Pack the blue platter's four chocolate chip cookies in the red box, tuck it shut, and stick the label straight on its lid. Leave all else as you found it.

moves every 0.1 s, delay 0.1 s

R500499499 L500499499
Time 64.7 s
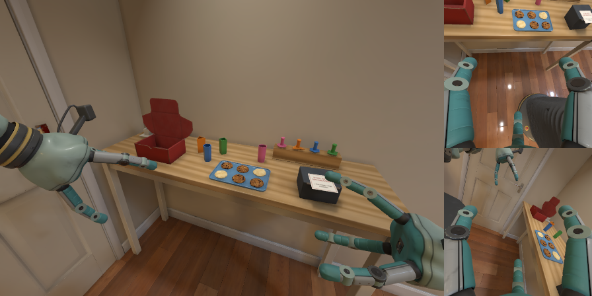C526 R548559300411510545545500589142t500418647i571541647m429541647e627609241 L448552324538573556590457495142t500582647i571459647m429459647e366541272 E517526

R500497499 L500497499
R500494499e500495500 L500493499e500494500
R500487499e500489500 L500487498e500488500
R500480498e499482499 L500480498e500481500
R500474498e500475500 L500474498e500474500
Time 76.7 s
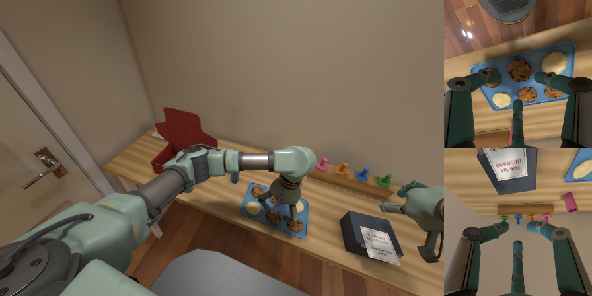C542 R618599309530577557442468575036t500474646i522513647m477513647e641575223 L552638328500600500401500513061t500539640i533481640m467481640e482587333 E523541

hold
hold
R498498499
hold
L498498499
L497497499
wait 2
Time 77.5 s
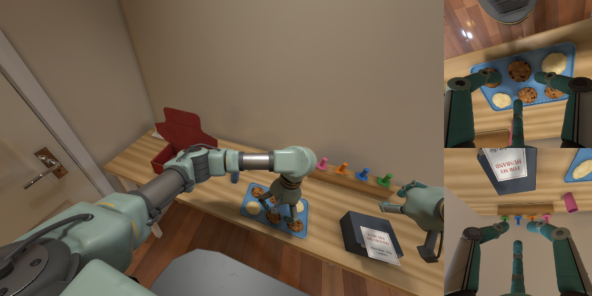C542 R618599309530577557442468575036t500474646i522513647m477513647e641575223 L552637328500600500401500513061t500539640i533481640m467481640e482587333 E523541

hold
L498506499
L497515499
L497526499
L497533500e498528487
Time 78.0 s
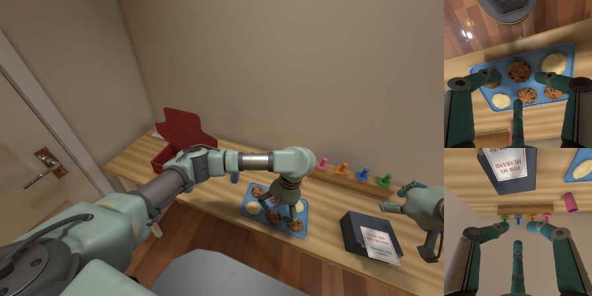C542 R618599309530577557442468575036t500474646i522513647m477513647e641575223 L551640328500600500401500513061t500539640i533481640m467481640e481589332 E523541

L497532500e499528486
L497526500
L498518499
L499512499
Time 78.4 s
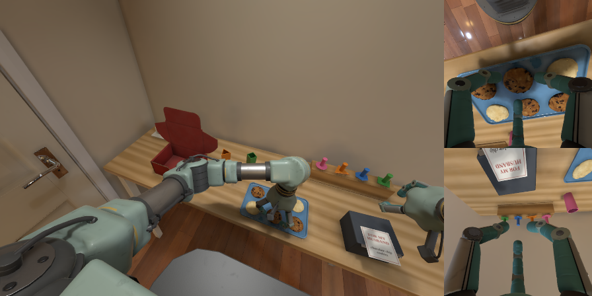C542 R618598309530577557442468575036t500474646i522513647m477513647e641575223 L551649328500600500401500513061t500539640i533481640m467481640e481596328 E523541

L499508499
hold
hold
hold
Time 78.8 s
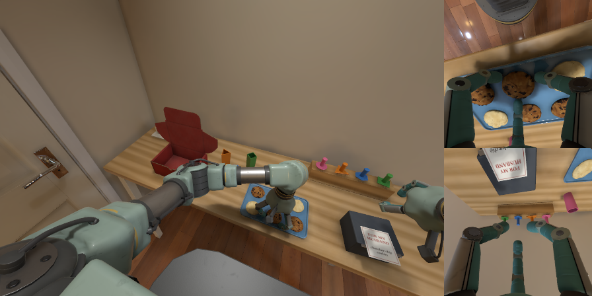C542 R618598309530577557442468575036t500474646i522513647m477513647e641575223 L551651328500600500401500513061t500539640i533481640m467481640e481597328 E523541

hold
L498503500t500499501
L498505499t500497499i496502495m504502495
Lt500494494i496502494m504502494
Li496502494m504502494
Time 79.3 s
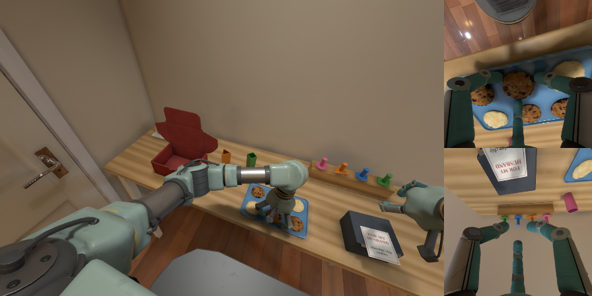C542 R618598309530577557442468575036t500474646i522513647m477513647e641575223 L551651328499600500401499513055t500537638i530483636m470483636e481598328 E523541

Li496502496m504502496
Li500499500m500500501
Lt500499501i499500500m501500500
Lt500500504i496502499m504502499
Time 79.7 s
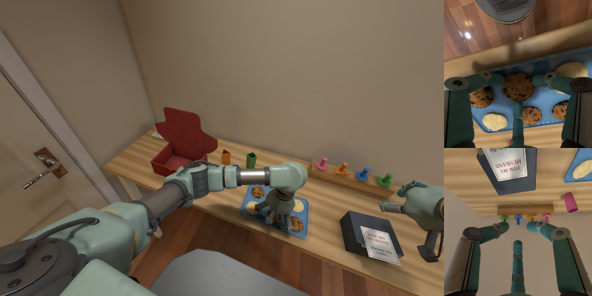C542 R618599309530577557442468575036t500474646i522513647m477513647e641575223 L551652328500600500401500513051t500534634i529483634m471483634e481598327 E523541

Lt500499503i494503497m506503497
Lt500499503i494503498
Lt500497499i493504497m507504497
Lt500496498
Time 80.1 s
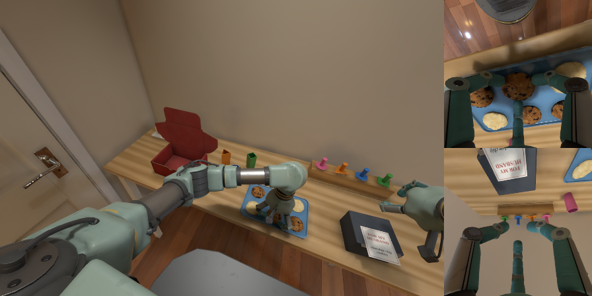C542 R618598309530577557442468575036t500474646i522513647m477513647e641575223 L551652328500600500401500513049t500533636i528484633m472484633e481598327 E523541

hold
hold
hold
L499495499
L499489499
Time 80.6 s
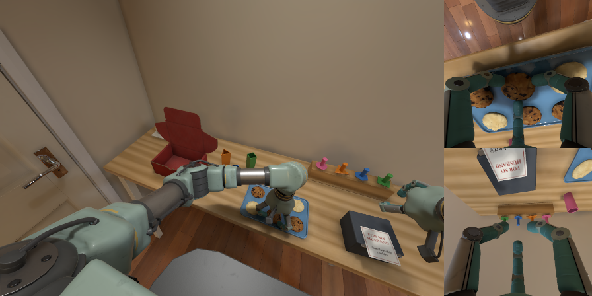C542 R618598309530577557442468575036t500474646i522513647m477513647e641575223 L551652328500600500401500513049t500533635i528485633m472484633e481598327 E523541

L499478499501500498500
L498466500502500497500
L498450500504499495500
L495438501506499493500e491466520
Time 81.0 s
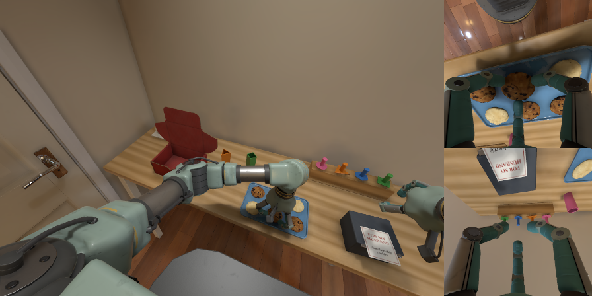C542 R618599309530577557442468575036t500474646i522513647m477513647e641575223 L551648328501600501401501513048t500533635i528485633m472485633e480595329 E523541

L486433505509498490500
L475434511511497489500
L459445519514495488500
L448456526515494488500e438483516
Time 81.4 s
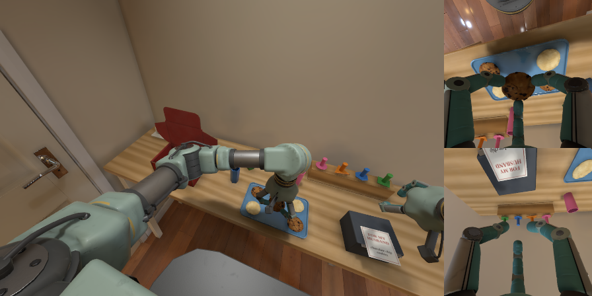C542 R618598309530577557442468575036t500474646i522513647m477513647e641575223 L547627330511599511401510511048t500533635i528485633m472485633e471582338 E523541

L439470530516494488500e429496508
L435478533516493489500e425504501
L433485535514493492500e425506496
L433489536512493495500e427505492
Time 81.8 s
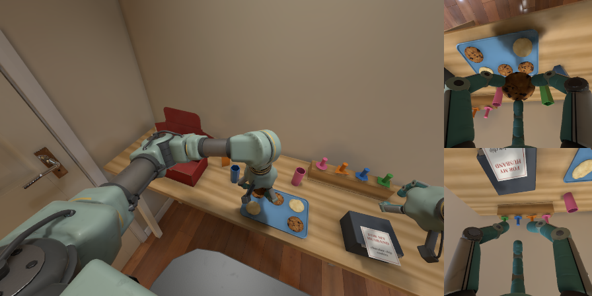C542 R618598309530577557442468575036t500474646i522513647m477513647e641575223 L531618339522594527402521507048t500533635i528485633m472485633e449581339 E523541

L433492536509494498500e431503488
L433495536506494501500
L432497537503494504500
L432499537501494506500
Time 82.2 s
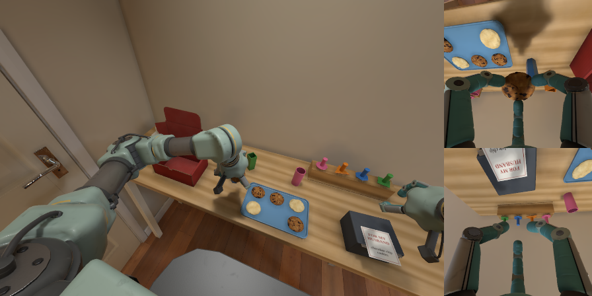C542 R618598309530577557442468575036t500474646i522513647m477513647e642575223 L511615351522590537403523503048t500533635i528485633m472485633e429581336 E523541

L432501537499494507500
L433503537496495507500
L433504537492495507500e460492483
L433506537489496507500
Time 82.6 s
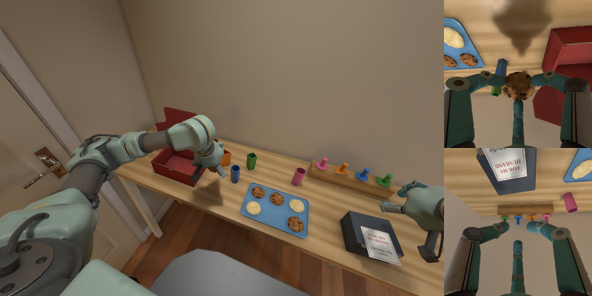C542 R619598309530577557442468575036t500474646i522513647m477513647e642575223 L491616362514592537401516497048t500533635i528485633m472485633e414578331 E523541

L433507536484496507500
L434509536481497507500
L435510535478497506500i493502498m506503498
L439510533478498506500
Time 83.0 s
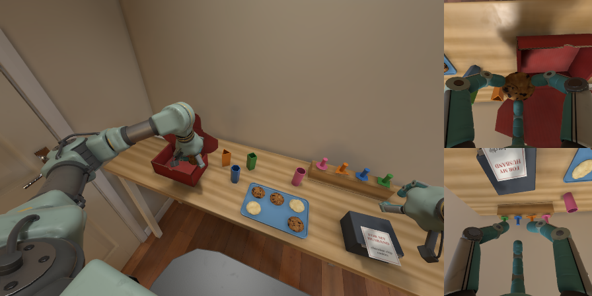C542 R619598309530577557442468575036t500474646i522513647m477513647e642575223 L471619373505597522401508491048t500533635i528485633m472485633e407575328 E523541

L449508527481498504500
L462506520486499503500
L477503511492499502500
hold
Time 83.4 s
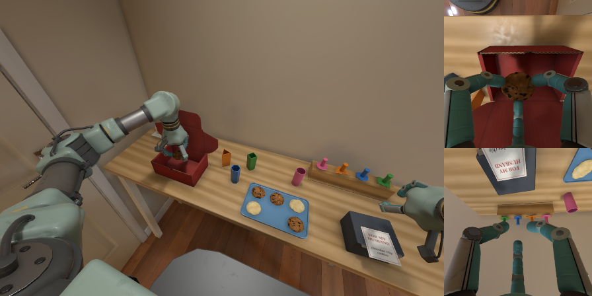C542 R619599309530577557442468575036t500474646i522513647m477513647e642575222 L456622381501600502401501488048t500533636i527484634m472485634e407572328 E523541

hold
hold
hold
R500499499 L500498499500500500500
hold
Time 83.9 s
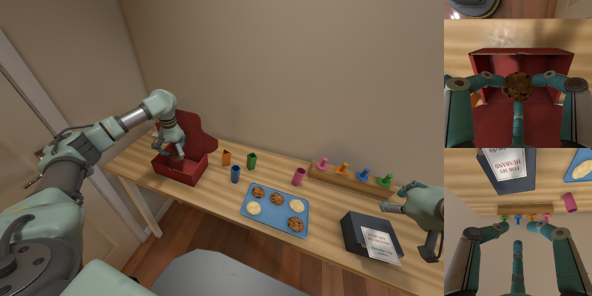C542 R619598309530577557442468575036t500474646i522513647m477513647e642575223 L454623382500600500401500488048t500533636i527484634m472485634e408572329 E523541

L499502501
L497509503
L495522505
L494538507
L494552506
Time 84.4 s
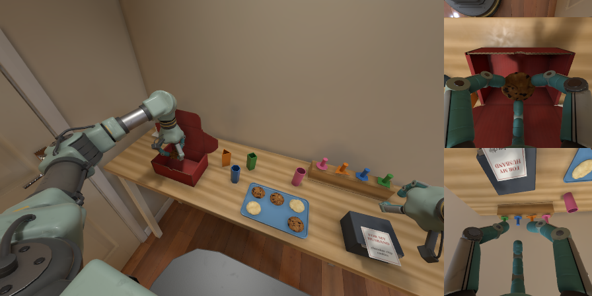C542 R619599309530577557442468575036t500474646i522513647m477513647e642575223 L453626383500600500401500488048t500533636i527484634m472485634e408575329 E523541

L496560504
L497558501
L499548499
L499535499
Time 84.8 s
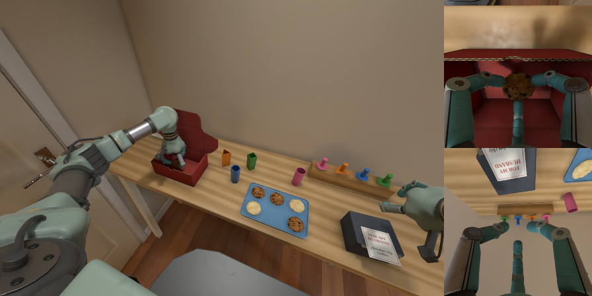C542 R619599309530577557442468575036t500474646i522513647m477513647e642575222 L452641385500600500401500488048t500533636i527484634m472485634e411582327 E523541

L500524498
L500514499t500498499i497502499m504501499
L500505499t500499500i499500500m501500500
L500499499t500501501i501499502m499499502
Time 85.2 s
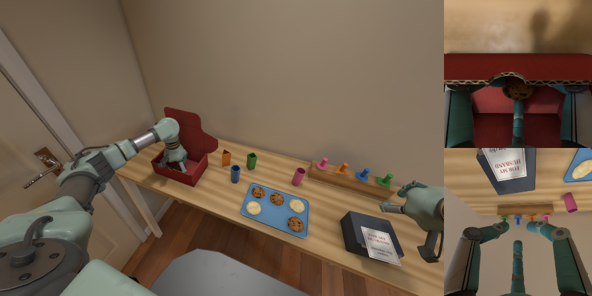C542 R619599309530577557442468575036t500474646i522513647m477513647e642575223 L452651385500600500401500488048t500533635i527484634m472485634e412587326 E523541

Lt500503504i502498504m497499504
Lt500504504i504498505m496498505
Lt500504505i504498505m496498505
Lt500503502m498498503
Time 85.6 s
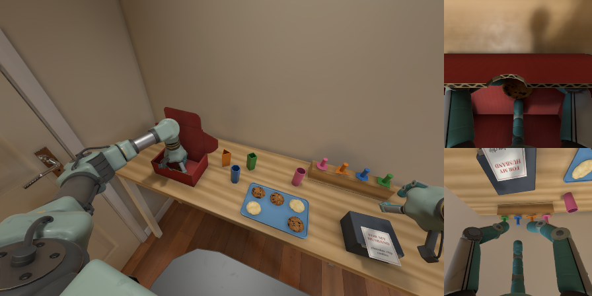C542 R619599309530577557442468575036t500474646i522513647m477513647e642575223 L452651385500600500401500488056t500536639i531482638m468483638e412587326 E523541

Lt500505502
Lt500504499
L499496499t500503499
L499490499t500501498
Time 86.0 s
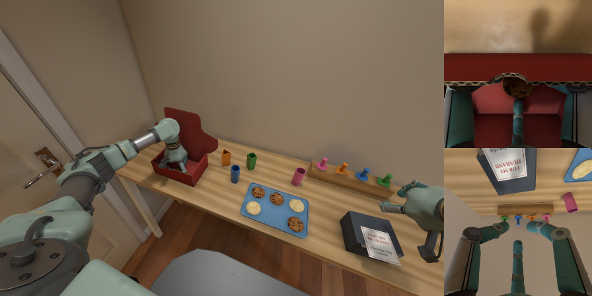C542 R619599309530577557442468575036t500474646i522513647m477513647e642575223 L452651385500600500401500488060t500538640i533481640m467481640e412587326 E523541

L499477499t500499500
L500461499t500500501e498486505
L500445499i501500500
L501433498
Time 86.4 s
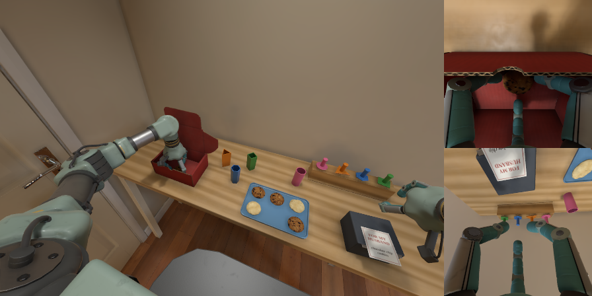C542 R619599309530577557442468575036t500474646i522513647m477513647e642575222 L452645385500600500401500488060t500538640i533481640m467481640e411583327 E523541

L508429494503501499500
L521434486508503499500
L538448475513505498500
L552465466519507497500
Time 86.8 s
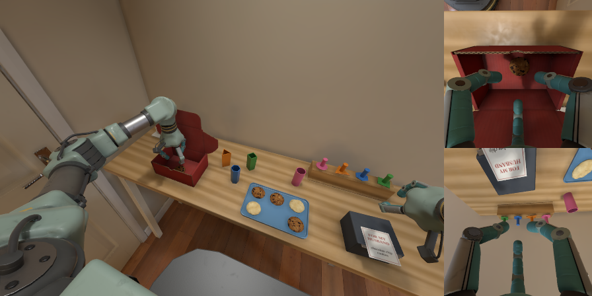C542 R619599309530577557442468575036t500474646i522513647m477513647e642575222 L454627384501600503401501489061t500539640i533481640m467481640e408576328 E523541

L562479460522508496500
L567487459523509495500
L570491459522511494500e520520506
L572493462521513493500
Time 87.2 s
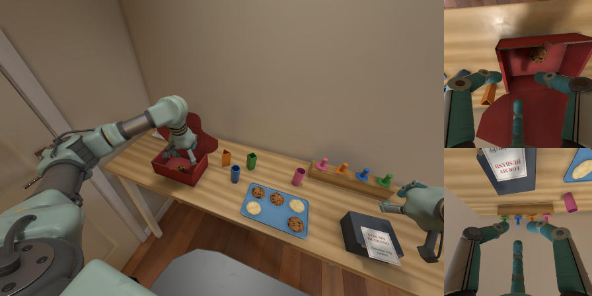C542 R619599309530577557442468575036t500474646i522513647m477513647e642575223 L473618373505596526400506498061t500539640i533481640m467481640e408576328 E523541

L573494466519514493500
L574495470518516493500
L575496472516517493500
L576497474514518494500
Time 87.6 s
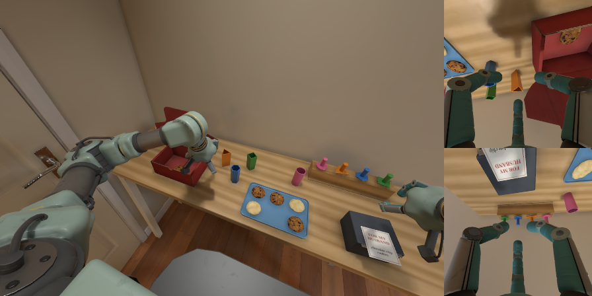C542 R619598309530577557442468575036t500474646i522513647m477513647e642575223 L495616364517589543402511515061t500539640i533481640m467481640e420583332 E523541

L576497476511519495500e557527508
L576499477507520498500
L574501479502521502500
L570504480497521507500
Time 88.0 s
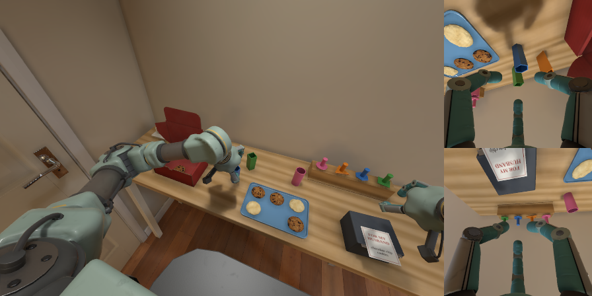C542 R619598309530577557442468575036t500474646i522513647m477513647e642575223 L516616358528583548406513533061t500539640i533481640m467481640e432588334 E523541

L564505482492521511500
L556506485489520514500
L551507486486518515500
L547507487486517516500e564485502
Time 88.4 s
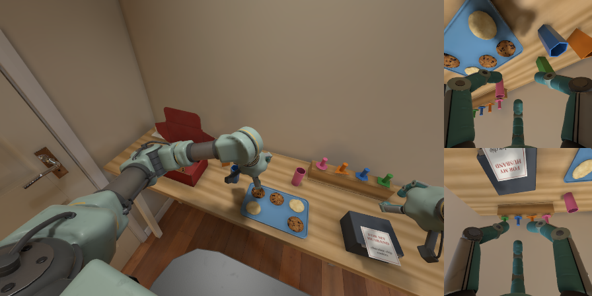C542 R618599309530577557442468575036t500474646i522513647m477513647e641575223 L538618352529589535416506553061t500539640i533481640m467481640e456586338 E523541

L545509488485517516500
L543512488485516517500
L538521490485515517500
L530532492485514517500
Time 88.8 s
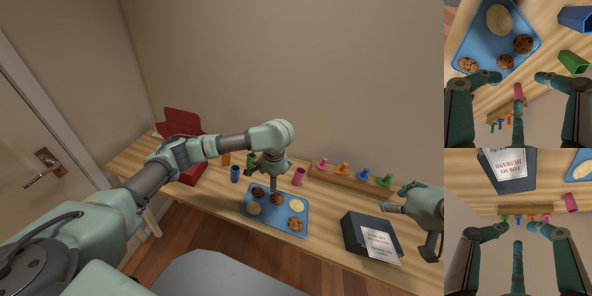C542 R618598309530577557442468575036t500474646i522513647m477513647e641575223 L551622348517597517425501567061t500539640i533481640m467481640e476582337 E523541

L520539495487511515500
L510539497489508511500
L503530498493505508500
L500518498
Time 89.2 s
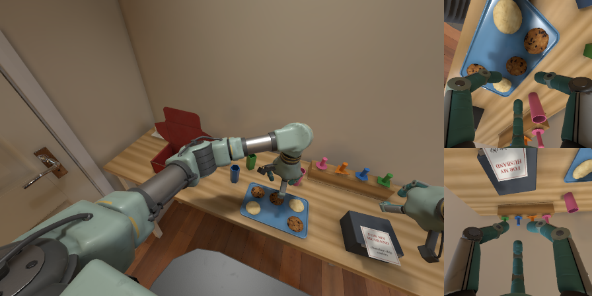C542 R618598309530577557442468575036t500474646i522513647m477513647e641575223 L558633346502600502434500575061t500539640i533481640m467481640e488583332 E523541

hold
L499501499
hold
hold
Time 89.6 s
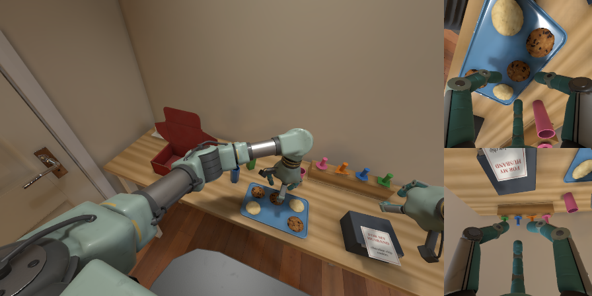C542 R618598309530577557442468575036t500474646i522513647m477513647e641575223 L558636346500600500435500576061t500539640i533481640m467481640e489584331 E523541

hold
L498505500
L498512499
L498524499
L499532499
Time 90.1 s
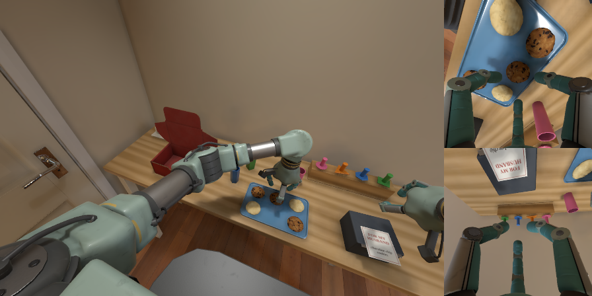C542 R618598309530577557442468575036t500474646i522513647m477513647e641575223 L558638346500600500435500576061t500539640i533481640m467481640e489585330 E523541

L499534499
L499531499500500499500
L499524499
L498518499
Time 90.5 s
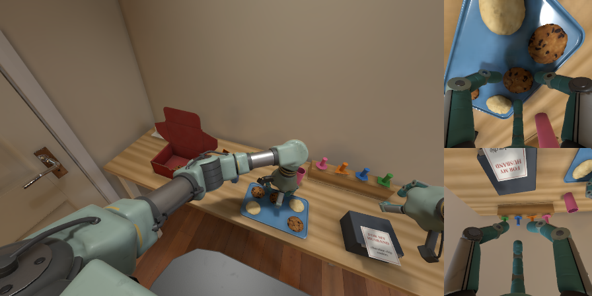C542 R618598309530577557442468575036t500474646i522513647m477513647e641575223 L558649346500600499435500576061t500539640i533481640m467481640e490591327 E523541

L498511499
hold
Lt500496497i495502494m504502494
Lt500494494
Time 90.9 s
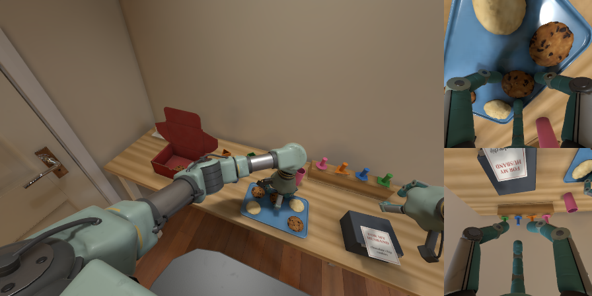C542 R618598309530577557442468575036t500474646i522513647m477513647e641575224 L558651347500600501435500576059t500538639i533481639m468482639e491592327 E523541

Li495502494m504502494
Li496502497m504502497
Lt500499501i499500500m501500500
Lt500501505i497502500m503502500
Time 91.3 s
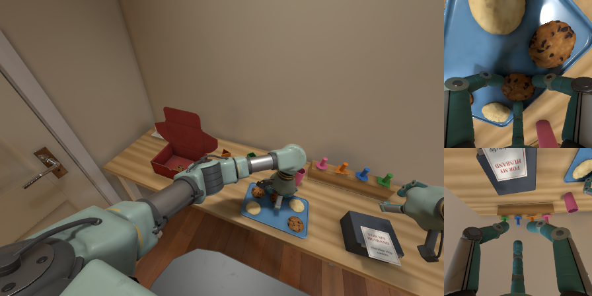C542 R618598309530577557442468575036t500474646i522513647m477513647e641575223 L558652347500600500435500576051t500534634i529483634m471484634e490593326 E523541

Lt500499505i495503499m505503499
Lt500499503
Lt500497499i495503496m506503496
Lt500496498i494503496
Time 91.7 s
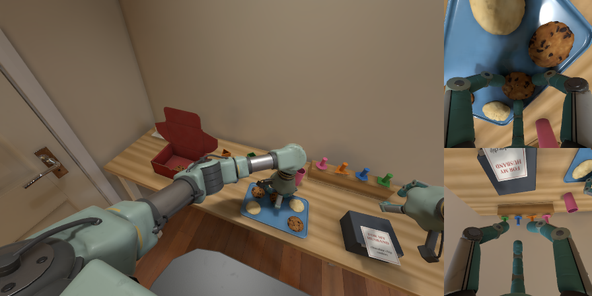C542 R618598309530577557442468575036t500474646i522513647m477513647e641575223 L558652347500600501435500576049t500534637i528485634m472485634e490593327 E523541

L499502498
hold
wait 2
L499495498
L498489498
